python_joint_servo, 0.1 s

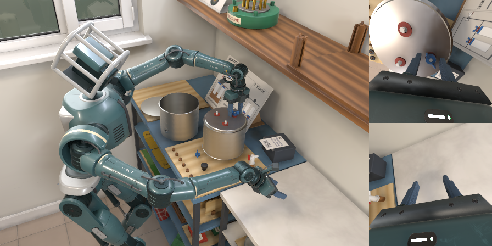R joints 83 28 -86 56 -107 38 15, 754 -182 134, 72 25 -64, 33 -94 0, 60. L joints 115 20 -127 52 -55 85 148, 605 221 209, 0 1 -100, 82 57 0, 46. Torso joints 381. Base. Camera 452 -1111 1108, -5 81 -59, 100 6 0
right.servo_j([1.451, 0.492, -1.499, 0.985, -1.860, 0.670, 0.256])
right.gripper.move(0.060)
left.servo_j([2.014, 0.351, -2.212, 0.916, -0.959, 1.488, 2.582])
left.gripper.move(0.046)
torso.move(0.381)
base.move(0.000, 0.000, 0.000)

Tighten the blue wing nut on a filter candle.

left.servo_j([2.024, 0.343, -2.243, 0.914, -0.929, 1.479, 2.886])
left.gripper.move(0.013)
